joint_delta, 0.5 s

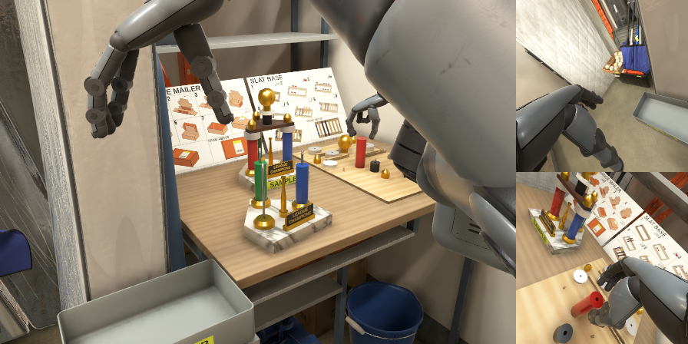R joints 40 92 -48 101 86 -41 12, 610 -439 126, 3 0 -100, 98 20 3, 47, tips 17 15 123, 26 79 125, 6 78 125, -13 40 66. L joints 100 147 -61 124 -84 100 -132, 291 441 408, 0 -1 -100, -64 -77 1, 96, tips 17 13 122, 29 -106 123, 6 -107 125, -18 -107 121. Torso joints 605. Base. Camera -77 650 509, 68 -62 -38, -68 -73 -3

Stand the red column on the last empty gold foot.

R485486491494477521508496t500503500i500497500m500497500r500500500
